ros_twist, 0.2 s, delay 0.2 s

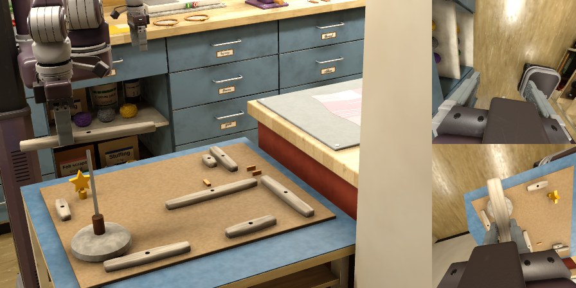R -84 -609 263, 0 0 -100, 13 99 0, 26. L 397 503 130, 0 0 -100, 0 -100 0, 94. Base. Camera -250 -1812 737, 35 85 -40, 92 -40 -5

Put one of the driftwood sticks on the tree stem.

right_twist: {linear: {x: 0.002, y: 0.000, z: 0.000}, angular: {x: 0.00, y: 0.00, z: 0.00}}
right_gripper: {position: 0.000}
left_twist: {linear: {x: 0.002, y: 0.000, z: -0.001}, angular: {x: 0.00, y: 0.00, z: 0.00}}
left_gripper: {position: 0.094}
cmd_vel: {linear: {x: 0.000, y: 0.000}, angular: {z: 0.00}}
